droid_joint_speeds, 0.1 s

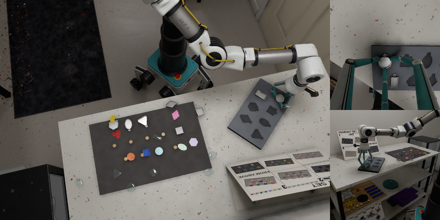R joints 48 -2 -53 59 36 -93 158, 637 25 31, 0 0 -100, -39 -92 0, 35, tips 0 -24 199, 21 12 199, -21 12 199. Torso joints 481. Base. Camera 544 -661 1242, -21 22 -95, 74 67 -1

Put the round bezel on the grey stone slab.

[0.00, 0.00, 0.00, 0.00, 0.00, 0.00, 0.00, 0.88, 0.000, -0.010, 0.004, 0.012, 0.007, 0.005, -0.020, 0.006, 0.005, 0.000, 0.000, 0.000, 0.00]
